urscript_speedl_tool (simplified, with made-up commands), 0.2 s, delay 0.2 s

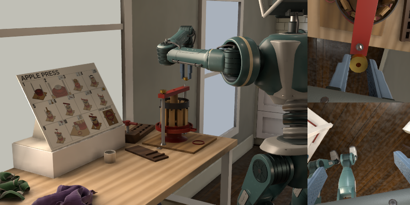R 682 326 2001, -1 100 0, 94 1 33, 110. L 154 309 2004, 1 100 0, -81 1 59, 28. Base. Camera 601, 0 21 98, 100 0 0

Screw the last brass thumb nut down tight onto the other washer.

right: speedl(in_tool([0.000, 0.000, 0.000, 0.00, 0.00, 0.00]), a=5)
right: rq_move(0)
left: speedl(in_tool([0.020, -0.002, 0.012, 0.00, 0.00, 0.00]), a=5)
left: rq_move(255)
set_base([0.000, 0.000, 0.00])
